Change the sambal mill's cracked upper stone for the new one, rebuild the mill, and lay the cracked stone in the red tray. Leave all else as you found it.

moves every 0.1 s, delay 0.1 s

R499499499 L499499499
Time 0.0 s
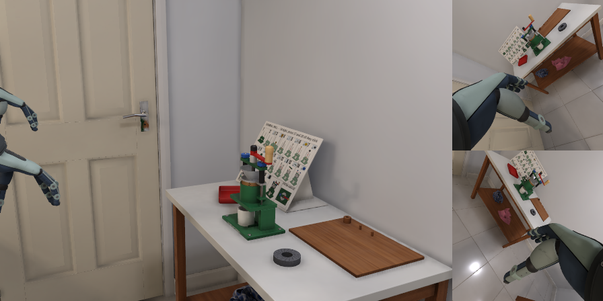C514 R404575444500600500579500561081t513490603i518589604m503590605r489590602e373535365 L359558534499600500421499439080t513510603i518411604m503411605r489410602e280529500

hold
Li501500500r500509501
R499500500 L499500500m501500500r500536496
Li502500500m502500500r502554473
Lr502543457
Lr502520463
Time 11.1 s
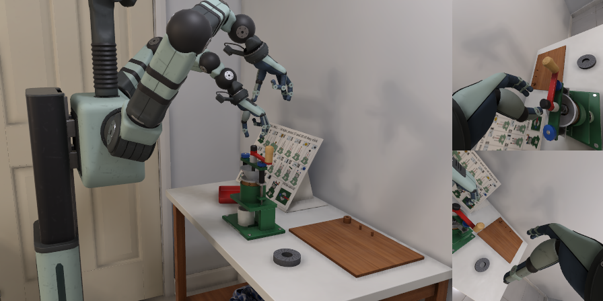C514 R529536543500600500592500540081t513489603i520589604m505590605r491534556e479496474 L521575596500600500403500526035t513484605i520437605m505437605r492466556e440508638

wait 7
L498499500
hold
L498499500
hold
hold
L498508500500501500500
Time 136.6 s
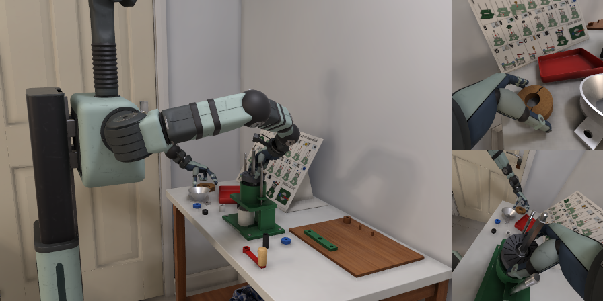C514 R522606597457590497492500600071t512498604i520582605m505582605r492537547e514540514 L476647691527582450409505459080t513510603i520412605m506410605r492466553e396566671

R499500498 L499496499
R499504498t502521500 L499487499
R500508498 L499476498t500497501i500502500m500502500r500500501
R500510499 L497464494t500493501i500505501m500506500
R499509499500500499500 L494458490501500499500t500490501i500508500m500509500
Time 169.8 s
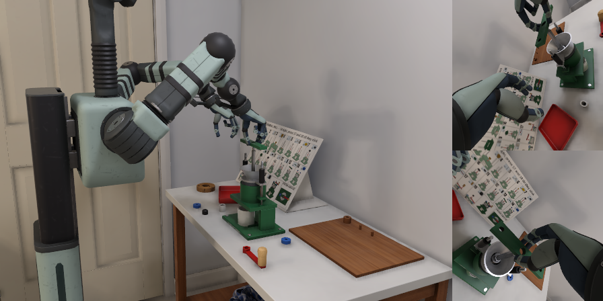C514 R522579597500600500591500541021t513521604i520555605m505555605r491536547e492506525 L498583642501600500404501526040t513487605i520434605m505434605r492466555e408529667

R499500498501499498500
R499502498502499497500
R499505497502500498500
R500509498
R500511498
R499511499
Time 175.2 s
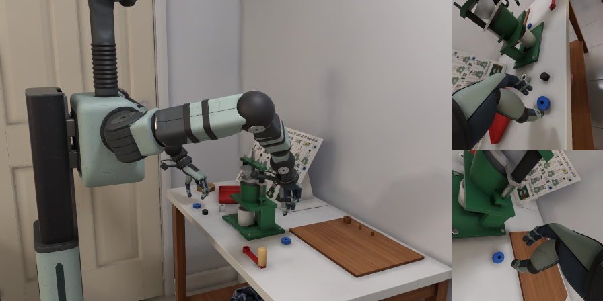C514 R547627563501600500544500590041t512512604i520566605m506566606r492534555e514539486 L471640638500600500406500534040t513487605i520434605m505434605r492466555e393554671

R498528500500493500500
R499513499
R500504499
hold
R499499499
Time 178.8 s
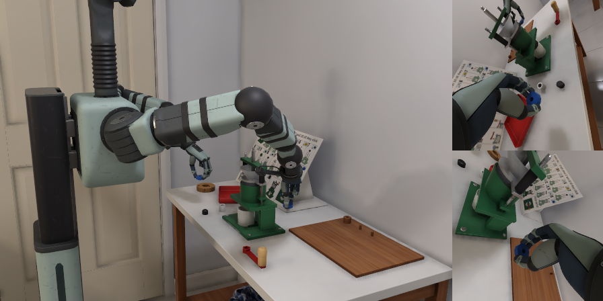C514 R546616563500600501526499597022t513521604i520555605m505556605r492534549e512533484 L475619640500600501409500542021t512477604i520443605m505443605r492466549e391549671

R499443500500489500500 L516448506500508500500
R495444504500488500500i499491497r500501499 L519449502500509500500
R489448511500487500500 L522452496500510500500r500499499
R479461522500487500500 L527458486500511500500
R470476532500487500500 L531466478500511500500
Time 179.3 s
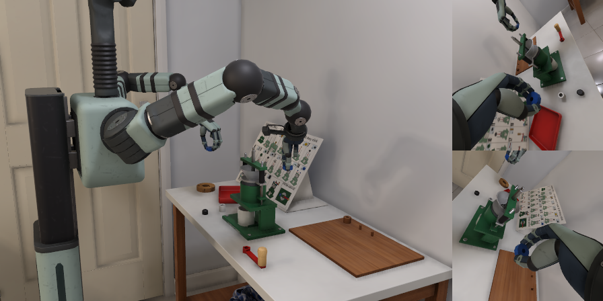C514 R544587565499600501504499600021t513521604i520554605m505556605r492535547e506519485 L485592641500600500417500556021t513477604i520443605m504444605r492465547e399536669

R465489537500487500500 L534475469501510500500
R466498536501489500500e504500525 L535485463501509500500e546484485
R475509525501493500500 L535493458500509500500
R487517512 L533498457500508500500
R496513503 L531501458500508499500
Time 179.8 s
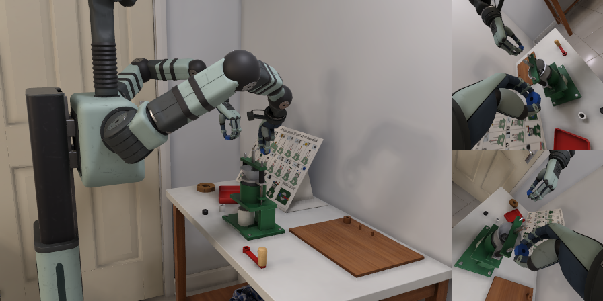C514 R529582583500600501484499599021t513521604i520554605m506556605r492535547e506516496 L503581625500600501429499570021t513477604i520443605m504444605r492464547e421525662

L528504461500508499500
L518511474500505500500t501482494
R498499499 L508516487
L501512497
L499505500500500499500
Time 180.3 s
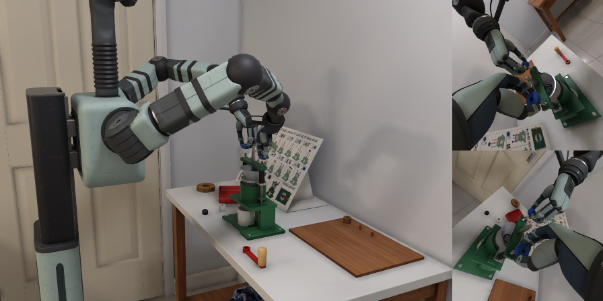C514 R528586583499600501484499599021t513521604i520554605m506556605r492535547e507518497 L515586609499600501437499577021t512477604i520443605m504444605r492464547e437524654

hold
hold
hold
hold
hold
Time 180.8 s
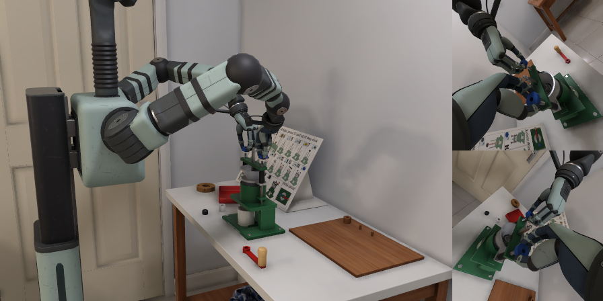C514 R528586583500600501484499599021t513521604i520554605m506556605r492535547e507518497 L515587609500600501437500577021t512477604i520443605m504444605r492464547e437525654

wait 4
L499499500
hold
hold
hold
R498500499501500500500 L498500500499500499500
R497501499502500499500 L497501501498500498500
R497501499502500499500 L497502502497500498500
R497502500502500499500 L497504502
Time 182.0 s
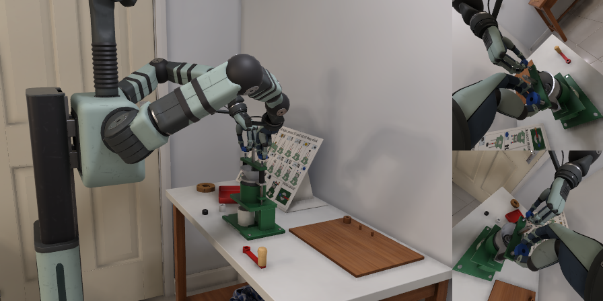C514 R528586583500600503484497599021t513521604i520554605m506556605r492535547e507518496 L515587610501600499437501577021t512477604i520443605m504444605r492464547e436526655

R498503500502500499500 L498506501499500499500
R499505499 L499507499
R499506499 L499507499
R499506499 L499508500e504508501
R499506499 L499504500
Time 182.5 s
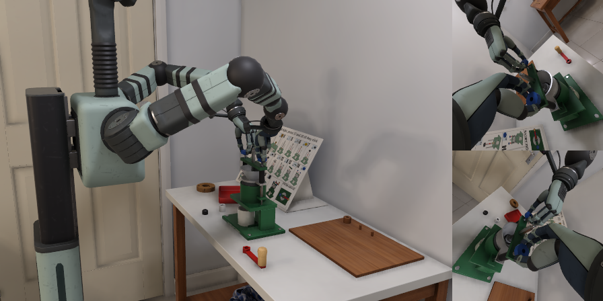C514 R527588584501600505484495599021t513521604i520554605m506556605r492535547e508519495 L515591610503600497437504577021t512477604i520443605m504444605r492464547e436528657

R499506499 L498501500t503483495
L498500500500500500500
hold
Rt502517495m499489496r500501499
R499500499
hold
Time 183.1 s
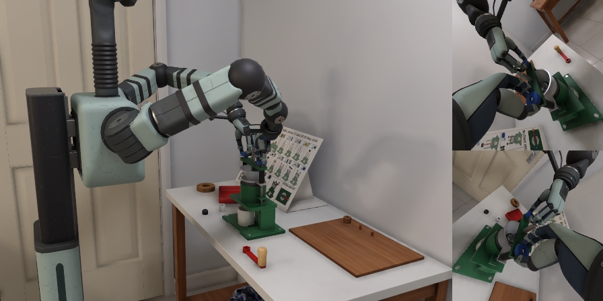C514 R527591584501600505484495599021t513522604i520554605m505556606r492536547e508520495 L515592610503600497437504577021t512476604i520442605m504443605r492464547e436530657

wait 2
Lt502485496
R499500499500503500500t501515496i499492498m500490496 L498500500500503500500
R499500499500519501500 L498500500501518500500
R499500499500537502500t501514496i499493498 L498500500501535499500t502486496
R499500499501547502500m500491496e496494500 L498500500501544499500m501508497
R499500499500548502500t502513497 L498500500502546499500
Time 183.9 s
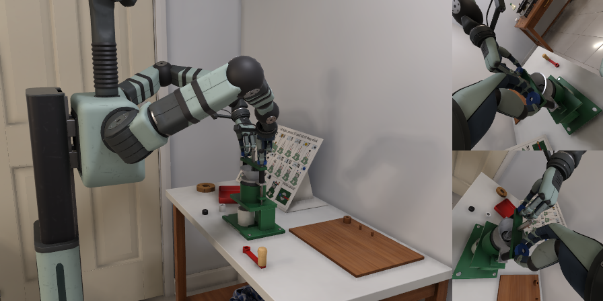C514 R527591584501600505519495598021t513522604i520555605m505556606r492536546e507519493 L515592610503600497465504594021t512477604i520442605m504443605r492464547e440529654

R498500499500548503500 L498500500502546499500t502487497i499510498
R498500499500549502500 L498500500502546499500
R498501499500549502500 L498500500502546499500
R498501499500546502500t500510498i499494499m500493498e486491551 L498500500502544499500t502489497i499507498m500506498
R499499499497534501500t500503499i499498499m500497499 L498498499503533501500t501496499i500502499m500502499
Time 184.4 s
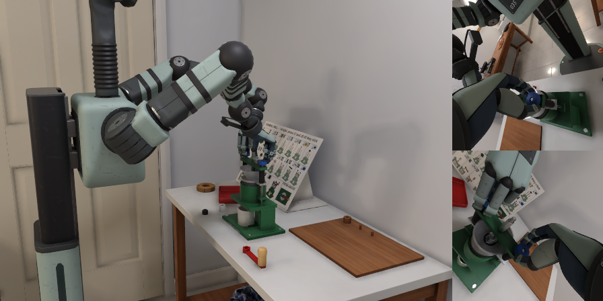C514 R528591584501600505587497549021t514522604i520555605m506556605r492536546e502511507 L515592610503600497546501589022t512477605i520443605m505443605r492464547e457523632

R500499499495518501500t499500500i500500499m500501500 L499498499503518502500t501500500i500499500m500499500
R500499499496498501500t500499500i500501500 L499498499502498502500t500500499i500499500
R499499498498479500500m500501500 L498498499501479501500t500501500i500499500m500499500
R499499498500461500500t500500499i500501500m500501500 L498499499501461500500i500499500m500499500
R499499499501449500500t499498500i500503500m500503500e520516449 L499500499500449500500t500502500i500497500m500497500
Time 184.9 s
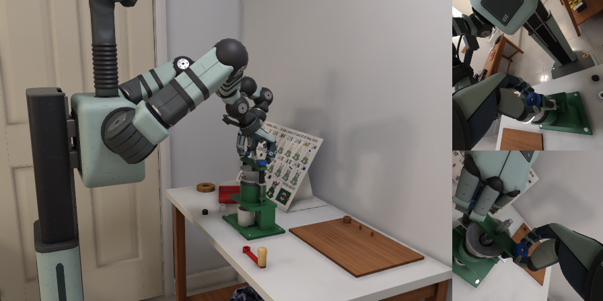C514 R528591583500600499588501547026t514519604i521558605m506558605r492536546e499509515 L515592610500600500547500588026t511480604i520441605m505441605r492464547e461523625

R499498500501444500500t499493500i500508500m500507500r500499503 L499499499499444500500t501506500i500494500m500494500r500501502e462506557
R498498500501442500500i499509500m500507500r500498505 L498499500500443500500t501508500i500494500m500494500r500501504
R498498500502441500500t499496500r500498506 L498498500500443499500t501506500r500500505
R499498500502442500500i499502500r500499505 L499499500500443499500t500502500r500501505
R500499500501443500500i500499500r500499504 L500499500499443499500r500501504
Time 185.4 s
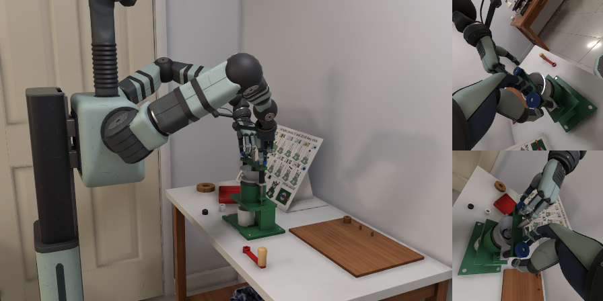C514 R528591583500600499507501600041t513513604i520567605m506565605r492534552e507517496 L515592610500600501450499587040t512487605i520435605m505435605r492465551e442525651

R500500499501442500500t500503500m499498500r500500503 L500499500499443499500t500497500i500502500m500502500r500501504e489499506
R500500499501442501500t500505500i500495500m499494500 L500499500500442500500t500494500i500506500m500505500
R499499499501443501500t500505500i500492500m500491500 L500499499500443500500i500506500m500508500
R498499498501444500500t500504500m500495500 L500499499500443499500t500495500i500505500m500505500e528482468
R498499498500445500500t500504500i500495500m500499500 L500499499500445499500t500496500i500505500m500505500
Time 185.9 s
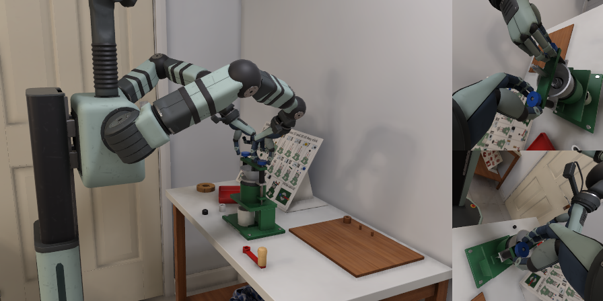C514 R528591583500600500417500556030t513518604i520561606m505560606r492534555e507521514 L515592610499600500400499501029t512482605i520440605m505441605r492466556e438521652

R498500498500454500500i500495500m500501500 L500499498500454499500t500496500i500505500m500504500
R498499498500469500500t500504500 L500499498501468499500t500499500i500501500m500501500e522484460
R499499498500494500500t500501500i500498500m500498500 L499499499501493500500t502494498i499502499m500501499r500500499
R499499498499518500500t500506499i499496499m500495499r500500499 L499499499501517501500t503487497i499504498m500504498r500500497
R499499499499538500500t501512497i499493498m500492498r500500497 L499500500500537501500t502489498i499504499
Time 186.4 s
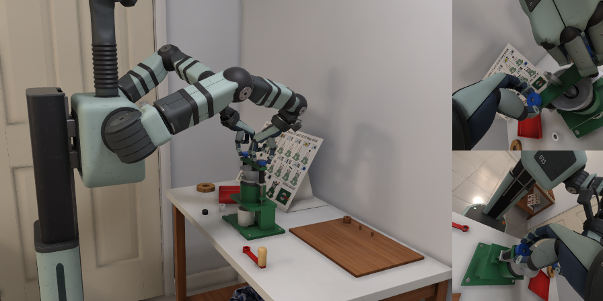C514 R528591583500600500400500509026t513520605i520558606m505560606r492534555e504527532 L515592610500600500412500453024t513480604i520443605m505443605r492466555e449514635

R499500500500551500500t501514496i499492498m500492497 L499500500500551500500t500490498i499505499
R499499500500557500500t501514496i499492498m500491497 L499499500500557500500t500490498i499506499m500505499r500500498
R499498500500558500500i499492498r500500498e509496444 L499500499500557500500t499488497r500500498
R500498500500558500500r500500498 L500500499500558500500t499487497i499508498m500507498r500500498
R501499500500557499500r500500498 L500500499499558500500t499487496r500500498
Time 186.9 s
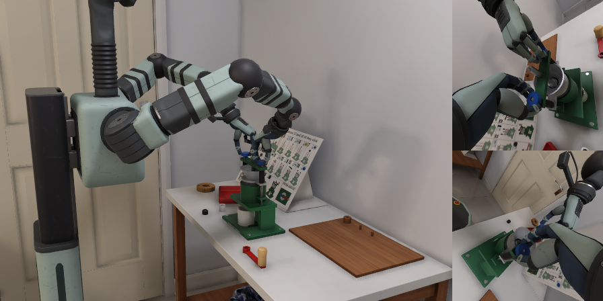C514 R527591583499600500448500586021t513523604i520555605m506558605r492534552e508521507 L515592610500600501409499542023t513478604i520443605m505443605r492466551e436521653

R501499500500557499500m499491497r500500498 L499500500500558500500r500500498
R501498499500558500500e496493489 L499500500500558500500r500500498
R501499499500558500500r500500498 L499500499500557500500
R502499499499558499500 L499500499500557500500r500499498
R501499499499558499500 L498500499501557500500
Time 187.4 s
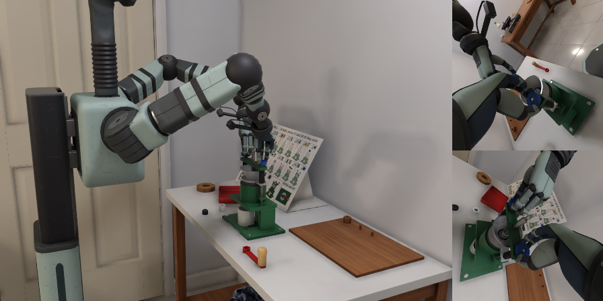C514 R527591584499600500547501588021t514523604i521555605m505558605r492534549e507517496 L515592610500600500491500600022t513478604i520443605m505443605r492466549e445522646

R501499498499556499500r500501499e484486552 L498499499501555500500
R501499498499546499500 L498499499501546501500
R501499498499532499500t499510497i499494498m500494498 L499499499501532501500t500490498i500506499m500506498r500499500
R501499497500508500500t500504499i500498499m500498499 L498499499500506500500t500497499i500502499m500502499
R500499497500484500500t500501500i500501500m500501500r500499501 L498499499500482500500t500501500i500499500m500499500r500501500
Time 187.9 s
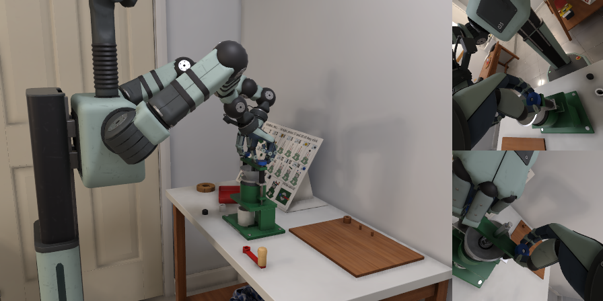C514 R528591584500600500595500530022t514522604i521555605m505557605r492535548e499511518 L515592610500600500564500577023t512479604i520443605m505443605r492465547e462524623

R500499497499462500500t500501500i500502500m500502500 L499499499500461500500r500501500
R500500497500449500500t499500500 L499500499500449500500t501501500i500499500
R500500497500443500500i500501500m500502500 L499500499500444500500t501501500i499499500m500499500e464505553
R499500499501441500500t498498499i500502500m500503500 L499499499500442500500t501503500i499497500m500498500
R498500500501441500500t499494500i499507500m500506500r500500502e512521484 L498499500500443500500t501507500i500493500m500493500r500500502
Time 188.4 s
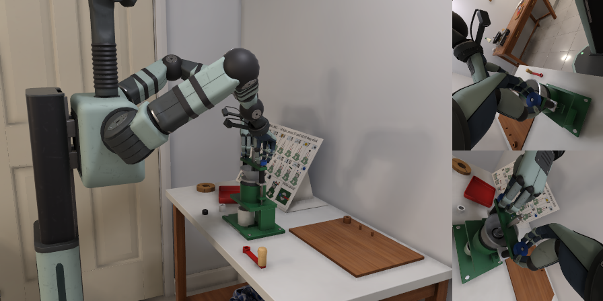C514 R528591583500600499548501588027t515520604i521559606m505559605r492534549e505515500 L515592610500600500490500599027t512481604i519441605m505441605r492465547e450522642

R498499499501441500500t499493500i499509500m500506500r500500504 L498498500500443499500t501508500r500501505
R498499499501442500500t499495500i499506500r500500505 L499498500500443499500t500504500r500500506
R499500499501442501500t499503500i499496500m500497500r500500505 L500499500499443499500t500497500i500502500m500503500r500500506e489498506
R500500499501443501500t499506500i500491500m500494500 L500500500499443499500t500494500i500507500m500505500
R500500499501443500500m500495500 L500499499500443499500t500494500i500510500m500505500
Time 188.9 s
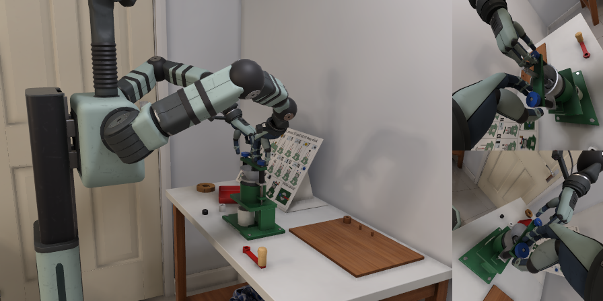C514 R528591583500600500447500585035t513516604i520564606m505563605r492534555e509521502 L515592610499600500409500541036t513485604i520436605m505437605r492466554e435524655

R499499499501443500500t500504500i500495500m500495500 L500498499500443500500t500496500i500505500m500505500e528480466
R498499497500445500500t500504500i500499500m500495500 L500498499500445500500t500496500i500499500m500505500
R498499497500454500500m501500500 L500499499500454499500m500504500
R498500498500467500500i500496499m500498499 L499499498501466499500t500501500i500501500m500501500e522485459
R499500498499482500500t500507498i499494498m500495498r500500498 L499499498501481500500t501496499i500505499m500503498r500500499
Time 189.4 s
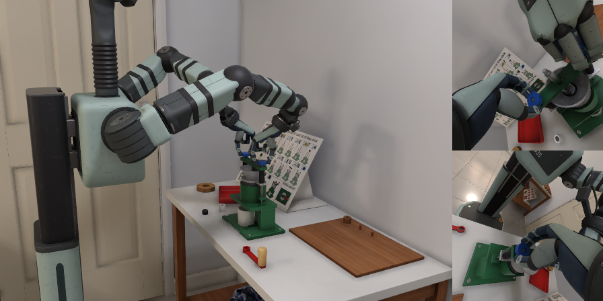C514 R528591583500600501400500508025t513521605i520559606m505560606r492534555e504526530 L515592610500600499412500452026t512481604i520440605m505443606r492466555e447515639

Rt500513496i499492498m499492497 Lt501490498i499507499m500505498r500500497
Rt500508498i499495499m500495498r500500497 Lt501493498i499504499m500504498
Lt501493499i499504499m500504499
R498499499500502500500r500500498 L499499499500502500500t501492498r500500498
R498499499500511500500r500500498 L499499500500511500500t501491498i500505499m500505499r500500498
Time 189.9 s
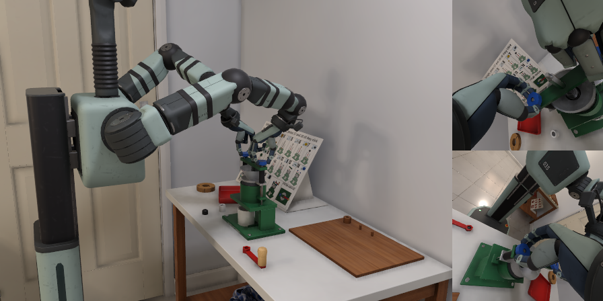C514 R528591583500600499400500498023t513522604i520556605m505559605r492534552e503528534 L515592610500600500418500443023t513479604i519443605m505444605r492466553e450512632

R499499499500523500500r500500498 L499499500500522500500r500500498
R499499500500537500500 L499500499500536500500t500491498r500500498
R499499500500548500500i500497499r500500498 L499500499500546500500
R499499500500553499500t501509498i500496499m500494499r500500498 L499500499500551500500r500500498
R499499500500554499500t501511497i499495499m499493498 L499500499500553500500t500491498i499506499m500505498r500499498
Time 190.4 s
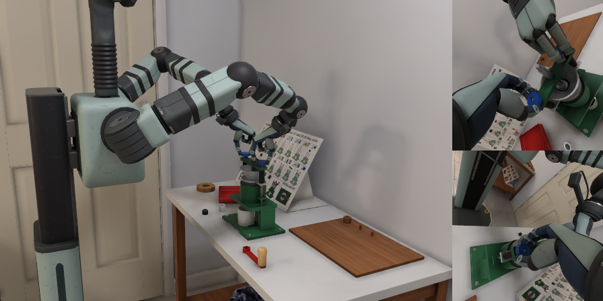C514 R528591583500600499416500555022t512522604i520556605m506559605r492534549e506523520 L515592610500600500400500497022t513479604i520443605m505444605r492466550e441515645

R500499500500554500500t501512497i499494499r500501498e507502450 L499500499500553500500t500489498i499507499m500506498
R501499500500554500500 L498500499500553500500t501488497i499508498
R501499500500554499500t501514496i499493498m500492497 L498500499500553500500t501487497m500507497r499499499
R501499500500555499500m500492498r499501499 L498500500500553500500
R501499499500555500500t500513496i498492498 L498500500501553500500
